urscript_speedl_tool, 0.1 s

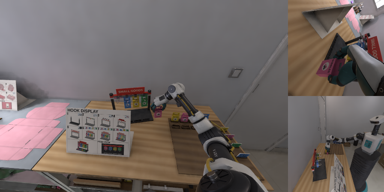R 112 494 549, -1 97 24, -99 2 -11, 51, tips 15 14 124, 24 80 126, 7 80 125, -10 43 56, -22 42 51. Base. Head -31 33. Camera 672, 0 56 83, 100 -1 0

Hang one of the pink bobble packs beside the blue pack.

speedl(in_tool([-0.004, 0.004, 0.003, 0.00, 0.00, 0.00]), a=5)
rq_move(159)
set_thumb([0.000, 0.000, 0.000])
set_index([0.000, 0.000, 0.000])
set_middle([0.000, 0.000, 0.000])
set_ring([0.000, 0.000, 0.000])
set_little([0.000, 0.000, 0.000])
set_base([-0.007, -0.006, 0.52])
set_head([0.00, 0.00])
